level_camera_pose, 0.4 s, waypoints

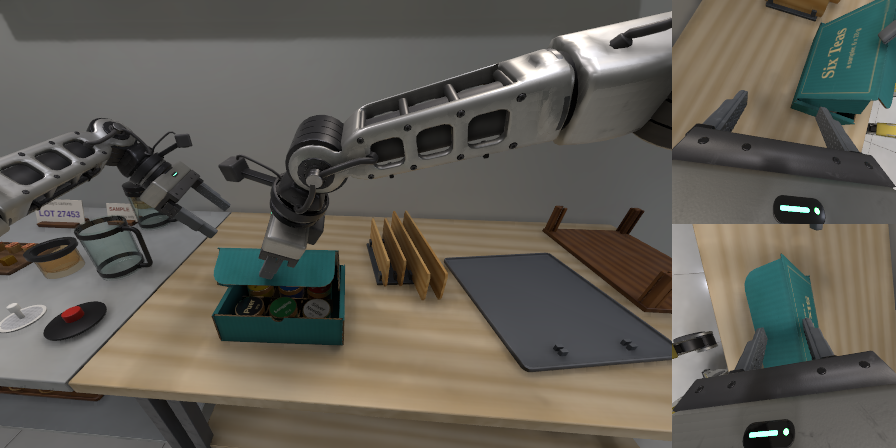R -103 240 325, -42 85 33, 5 -34 94, 51. L -250 245 465, 65 75 12, 12 6 -99, 96. Base. Camera 417, 0 49 87, 100 0 0
R474560331458585533505466594051 L438561366565575512512506401096 B500500500

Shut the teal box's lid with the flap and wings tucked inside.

L449567376552580529504531405110
